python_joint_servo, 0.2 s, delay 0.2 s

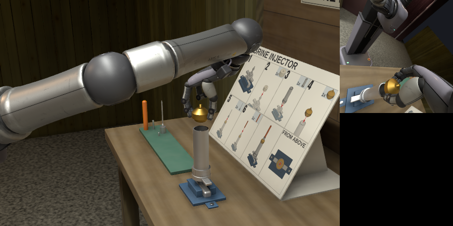R joints 128 54 52 60 -32 -106 -103, 473 -311 198, 0 1 -100, -33 94 1, 33, tips 12 15 105, 20 60 105, 5 61 105, -8 36 47. Torso joints 687. Base. Camera -136 -1048 541, 55 77 -34, 80 -59 -4
arm.servo_j([2.227, 0.941, 0.904, 1.052, -0.558, -1.844, -1.792])
arm.gripper.move(0.033)
arm.move_thumb(0.012, 0.015, 0.105)
arm.move_index(0.020, 0.060, 0.105)
arm.move_middle(0.005, 0.061, 0.105)
arm.move_ring(-0.008, 0.036, 0.047)
torso.move(0.687)
base.move(0.000, 0.000, 0.000)

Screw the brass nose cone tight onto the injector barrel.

arm.servo_j([2.205, 0.923, 0.904, 1.034, -0.570, -1.872, -1.863])
arm.gripper.move(0.018)
arm.move_thumb(0.014, 0.030, 0.101)
arm.move_index(0.019, 0.052, 0.103)
arm.move_middle(0.005, 0.053, 0.102)
